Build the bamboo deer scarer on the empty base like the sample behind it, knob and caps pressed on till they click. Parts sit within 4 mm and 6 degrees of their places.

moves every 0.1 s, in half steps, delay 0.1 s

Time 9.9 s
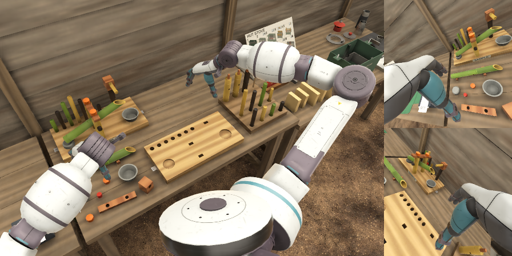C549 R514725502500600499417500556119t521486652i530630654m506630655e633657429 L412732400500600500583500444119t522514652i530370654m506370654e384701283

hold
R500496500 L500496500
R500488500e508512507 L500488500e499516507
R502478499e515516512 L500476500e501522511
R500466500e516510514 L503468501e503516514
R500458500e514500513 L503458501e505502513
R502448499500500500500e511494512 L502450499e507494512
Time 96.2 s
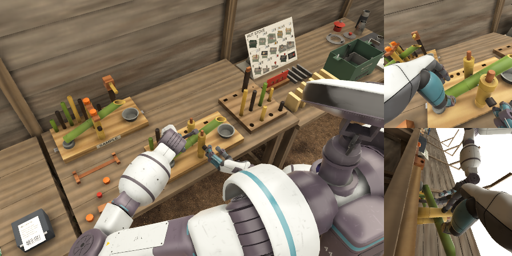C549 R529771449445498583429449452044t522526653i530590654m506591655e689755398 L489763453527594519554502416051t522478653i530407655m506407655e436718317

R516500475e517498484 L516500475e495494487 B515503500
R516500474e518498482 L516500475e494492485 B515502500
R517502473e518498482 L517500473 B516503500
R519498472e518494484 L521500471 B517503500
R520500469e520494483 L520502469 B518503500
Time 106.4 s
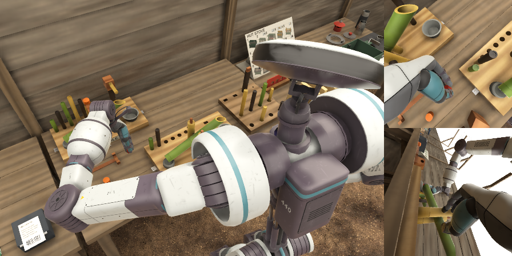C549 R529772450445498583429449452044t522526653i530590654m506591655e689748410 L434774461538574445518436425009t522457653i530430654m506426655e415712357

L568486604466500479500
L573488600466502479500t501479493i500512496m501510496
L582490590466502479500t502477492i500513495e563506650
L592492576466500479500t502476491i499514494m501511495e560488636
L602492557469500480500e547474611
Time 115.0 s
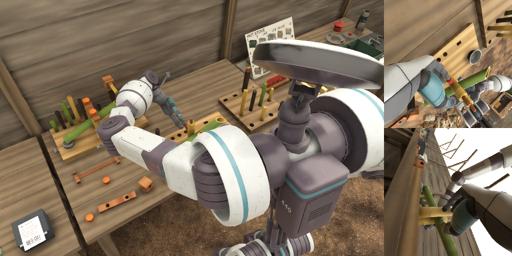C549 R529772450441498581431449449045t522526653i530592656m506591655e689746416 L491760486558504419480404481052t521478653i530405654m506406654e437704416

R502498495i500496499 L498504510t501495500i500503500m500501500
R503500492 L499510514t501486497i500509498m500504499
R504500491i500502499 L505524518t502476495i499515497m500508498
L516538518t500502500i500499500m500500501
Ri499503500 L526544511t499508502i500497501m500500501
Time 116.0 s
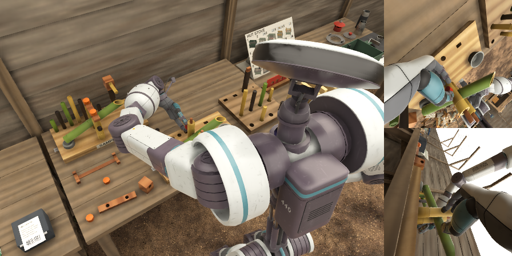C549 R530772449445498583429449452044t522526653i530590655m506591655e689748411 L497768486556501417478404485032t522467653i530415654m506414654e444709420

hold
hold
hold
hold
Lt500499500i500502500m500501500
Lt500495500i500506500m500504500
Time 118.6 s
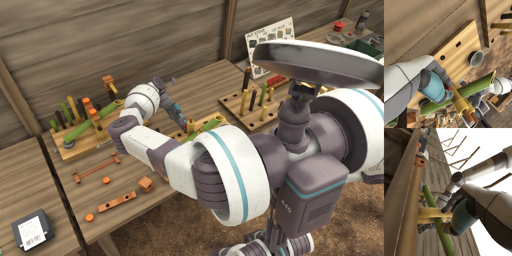C549 R530772449445498583429449452044t522526653i530590655m506591655e689748411 L497768487556500417478404485009t522459653i531432654m505426654e444709420

Lt503476491
hold
hold
hold
hold
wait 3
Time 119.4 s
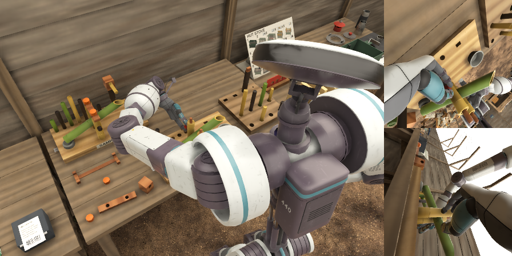C549 R530772449445498583429449452044t522526653i530590655m506591655e689748411 L497768486556500417478404485007t522458652i531434653m505426654e444709420

hold
Lt501477492i498511496m502510496
hold
hold
hold
hold
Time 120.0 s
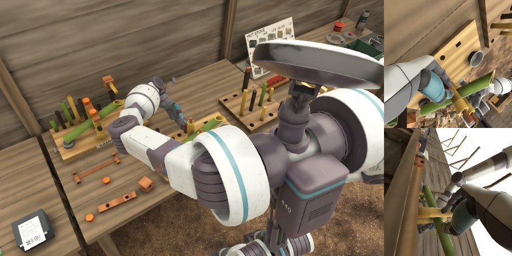C549 R530772449445498583429449452044t522526653i530590655m506591655e689748411 L497768487556500417478404485008t522458652i530434654m506425654e444709420

hold
Lm500512495
hold
hold
hold
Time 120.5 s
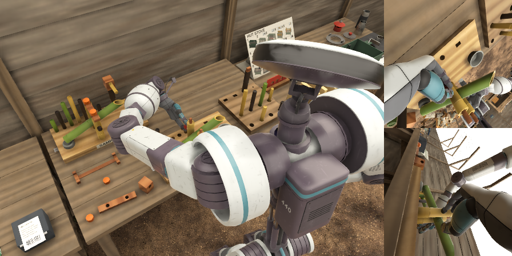C549 R530772449445498583429449452044t522526653i530590655m506591655e689748411 L498768486556500417478404485005t523457652i529436653m505426654e444709420

Lt500478492i500507497
hold
hold
hold
Lt499478492m502512494
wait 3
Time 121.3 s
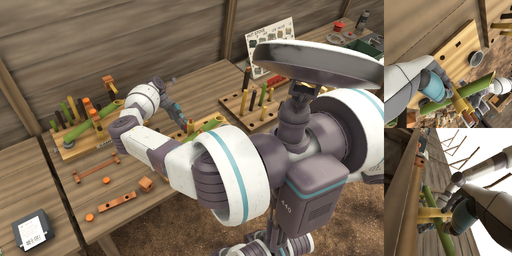C549 R530772449445498583429449452044t522526653i530590655m506591655e689748411 L498768486556500417478404485005t523456652i530437653m506425655e444709420

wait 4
L501502497
L503502494
L503502494
Lt498478492i500505498m501513494
hold
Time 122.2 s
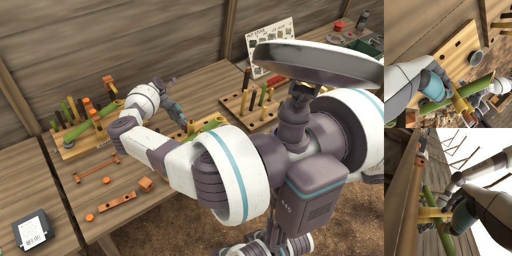C549 R530772449445498583429449452044t522526653i530590655m506591655e689748411 L498768486556500417478404485005t523456652i530437653m506426654e444709420

hold
hold
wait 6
Lt497478492i499504498m501514493
hold
hold
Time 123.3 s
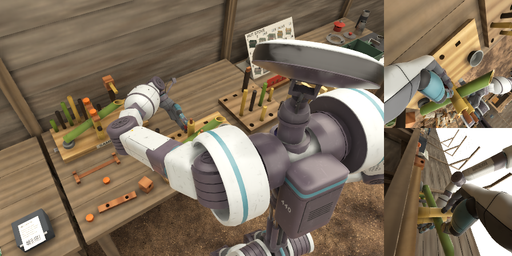C549 R530772449445498583429449452044t522526653i530590655m506591655e689748411 L498768486556500417478404485005t523456652i530437653m506426654e444709420

hold
hold
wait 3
Rm500499500 Lt497479492i500503499
Rt500504500i500496500m500496500 Lt498490497i500502500m500507497
Rt500503500i500498500m500498500 Lt500501500i499500500m500501500
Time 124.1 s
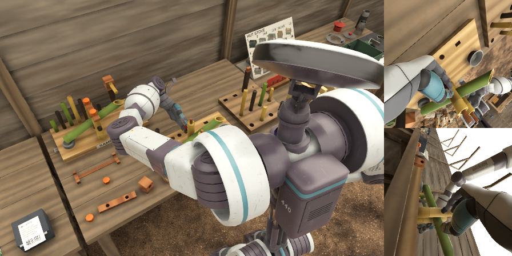C549 R530772449445498583429449452044t522526653i530590655m506590655e689748411 L498768486556500417478404485005t523457652i530437652m506426654e444709420

Rt501512498i500493499m500496499 Li500499500m500499500
Rt500501500i500498500m500498500
Rt500505499i500496499m500497499 Lt500499500i500498500m500499500
Rt500511498i500492499m500495499 Lt500500499i500498500m500498500
Rt499498500i500501500m500500501 Lt500504499i500493500m500494499
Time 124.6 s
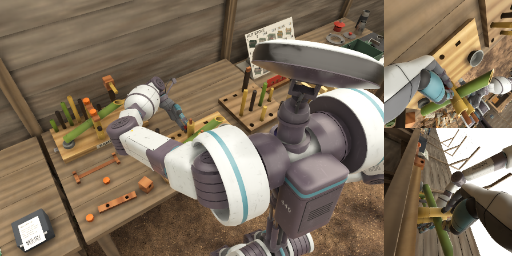C549 R530772449445498583429449452032t522533653i530585654m506586654e689748411 L498768486556500417478404485009t523460653i530435653m506424655e444709419

Rt499494501m500501501 Lt499509500i500485501m500491500
Lt498514500i500482501m500490500
Rt500496501m500501500 Lt499513501i500482502m500489501
Li500488501
Lt500503501i500493501m500497500
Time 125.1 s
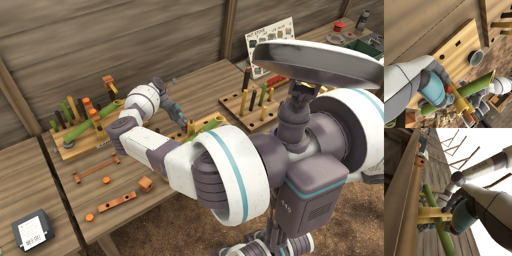C549 R530772449445498583429449452035t521531653i530585654m506585655e689748411 L498768486556501417478404485038t521472653i529416654m506412654e444709419

hold
hold
R503502494 L494500510
R511500483 L484498525
R521500480497500499500 L477496533
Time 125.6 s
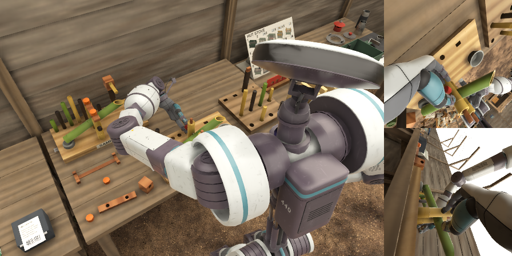C549 R531772448445498583429449452035t521530653i530585654m506586655e690747411 L497768488556500417478404485046t521476654i530409655m506409655e445709421

R528498485495502498500 L475496529503500501500
R538494507487506498500e533478481 L464490512508500507500
R547488534478508496500e541468479 L438480494516498514500
R559484557470512495500 L414470478525496521500
R569480570467514493500 L401468466531496524500e401448419
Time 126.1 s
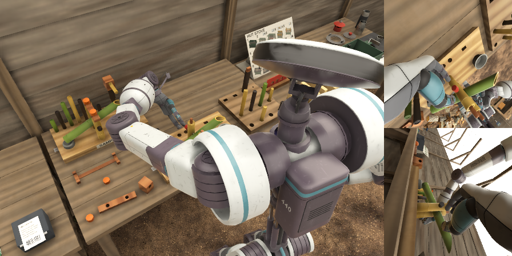C549 R540770451448509585426446460035t521530653i530585654m506586655e697743407 L487766491556510418484404477046t521476654i530409655m506409655e443705422

R576480575464516492500 L395470463533496523500e402448409
R578478579462516493500 L391472465531496524500e411450409
R578480579462516493500 L391482460531498524500e422458403
R578482579462516493500 L396496449532498526500e427464391
R579480581464516492500e547416543 L406506432532498526500e432468375
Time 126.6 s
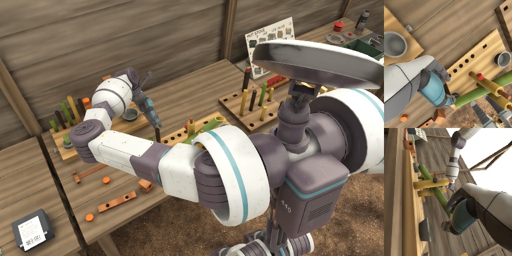C549 R562767472461543582419443491035t521530653i530585654m506586655e713725406 L457761480552547429507415449046t521476654i530409655m506409655e417691394

R577480582464516492500e544398567 L418516417531496524500e438472361
R578482583463516490500 L434528404531496524500e447476352
R576482584461516491500 L443532397531496524500e456474344
R576480584463516490500 L455532393533498523500e466470341
R578480583463518490500 L461534387533498523500
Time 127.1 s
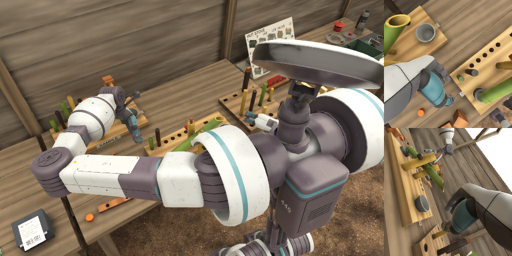C549 R579764489472567569416449516035t521530653i530585654m506586655e721702422 L441768460541573445524433430046t521476654i530409655m506409655e405686365

R579480585463518490500 L468536383531496524500
R580482587461516491500 L472534383531496524500
R575488583464516492500 L476534390530496523500
R569492575469514492500 L479532400526498520500
R562498567471514493500 L479528409523498517500
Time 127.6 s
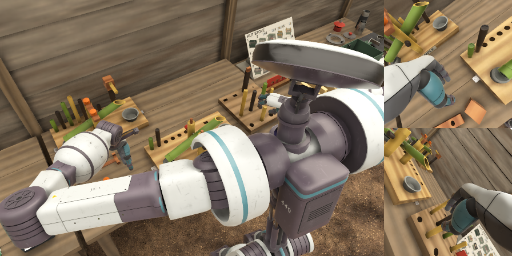C549 R600761510486589544416465542035t521530653i530585654m506586655e724665438 L432778431523593471538464415046t521476654i530409655m506409655e403674321

R554500560476512492500 L481524422520498517500
R547506550478510493500 L484522431518498513500
R542508546479508495500 L488522439515498512500
R540510547480508497500 L486520439515498512500
R540512547479510495500 L486522439515498512500
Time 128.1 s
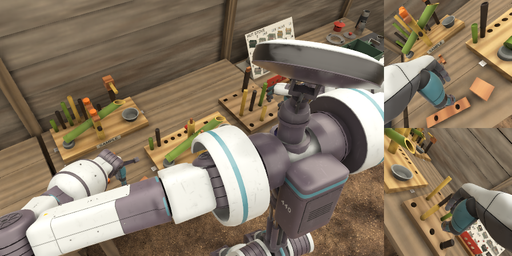C549 R612762521492596528419477553035t521530653i530585654m506586655e723661439 L428783416513598485543481412046t521476654i530409655m506409655e406666307

R542516546479510495500 L486520439516498514500
R542516546479508495500 L487520441516498514500
R544522549477510494500 L490518447515500510500
R547530554472512494500e486560512 L489518454512500510500
R538534546477510494500 L490512469508500507500
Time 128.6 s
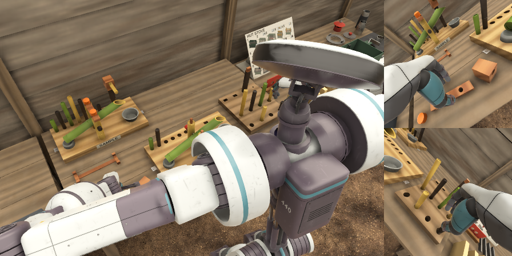C549 R624768533498600507423494564035t521530653i530585654m506586655e722672440 L424788401502600500545499411046t521476654i530409655m506409655e409657296

R525534530485506497500
R511538512492502497500
R505544504
R500546500
R502544499
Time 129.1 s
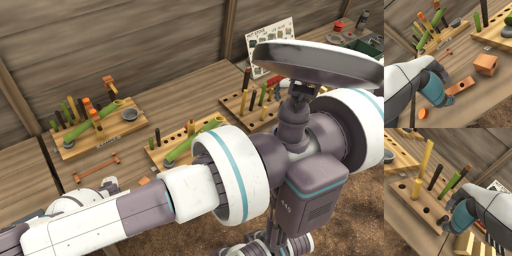C549 R627778537499600499425500566035t521530653i530585654m506586655e719683442 L423789399500600501545501411046t521476654i530409655m506409655e409656295

R502532499
hold
hold
hold
hold
Rt500503500i500499501m500497500
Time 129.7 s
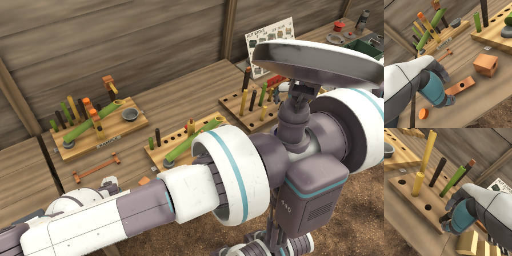C549 R628782537500600500425500566035t521530653i530585654m506586655e718686442 L423789399500600501545501411046t521476654i530409655m506409655e409656295

Rt500506500i500497501m500494500
Ri500496500
Rt500505500i500493500m500494500
Rt500504500i500493500m500494500
Rt500504500m500494500
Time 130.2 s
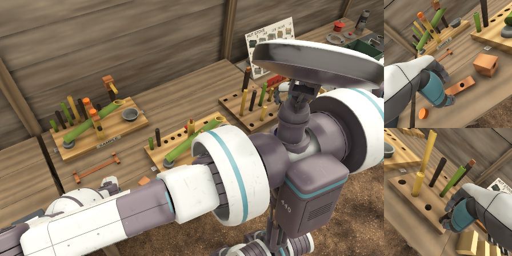C549 R628782537500600500425500566021t521537653i530579655m506577655e718686442 L423789399500600501545501411046t521476654i530409655m506409655e409656295

Rt500504500i500493500m500494500
Rt500504500i500493500m500494500
Rt500499500i500498500m500494500
Rt500505499i500496499m500499499
Rt501512497i499494497m500498498
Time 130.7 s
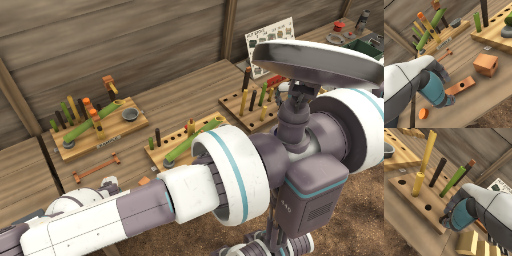C549 R628782537500600500425500566014t521537654i530573655m506571655e718686442 L423789399500600501545501411046t521476654i530409655m506409655e409656295

Rt501516496i499492497
R500494500t501512496i499493497
R500476500m501497498
R498460501m501496498
R498456501
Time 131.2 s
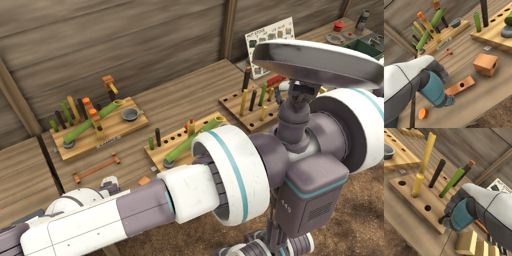C549 R628779537500600500425500566012t521540653i530574655m506572654e718684442 L423789399500600501545501411046t521476654i530409655m506409655e409656296

R499458498t501511497
R493454490t501512497i500492497
R480446483
R459434470
R443424460
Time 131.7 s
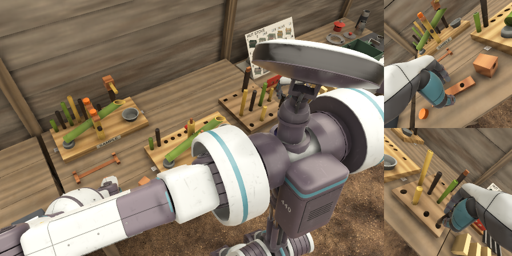C549 R625767535500600500425500566012t521540653i530573654m506572654e720676442 L423789399500600501545501411046t521476654i530409655m506409655e409656296

R428420459t502513496i500491497m500495498
R421426462t502515496
R413432464
R409442464
R403458458
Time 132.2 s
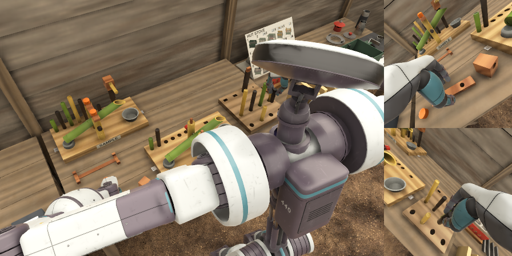C549 R603747524500600500425500566011t521541653i531573654m506572654e718679444 L423789399500600501545501411046t521476654i530409655m506409655e409656296

R398474452
R396488449
R394502449
R394512457e424594540
R390520463
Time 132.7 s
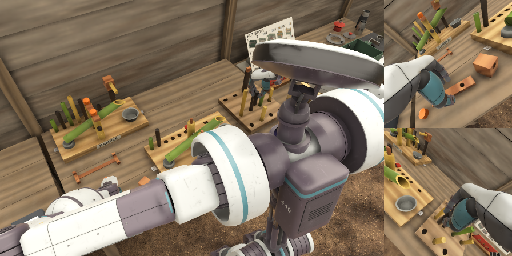C549 R580744513500600500425500566011t521541653i531573654m506572655e708698451 L423789399500600501545501411046t521476654i530409655m506409655e409656296

R390526472 L500500500
R389534475
R391538478
R392538480
R393540482
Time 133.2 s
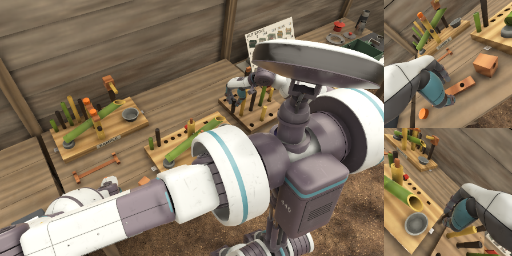C549 R552751507500600499425501566011t521541653i531573654m506572655e684721461 L423789399500600501545501411046t521476654i530409655m506409655e409656295

R391542483
R391542483
R391542483
R393542482e400540507
R394540483e403534506
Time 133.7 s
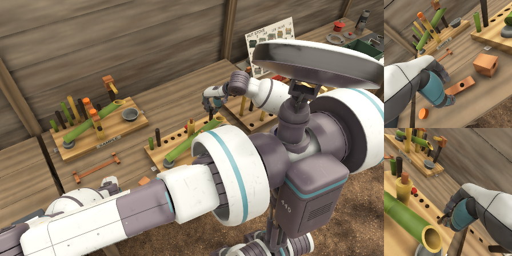C549 R525761502500600499425501566011t521541653i531573654m506572655e657736465 L423789399500600501545501411046t521476654i530409655m506409655e409656295

R401538484e411530502
R417538487
R445536490
R472530494
hold
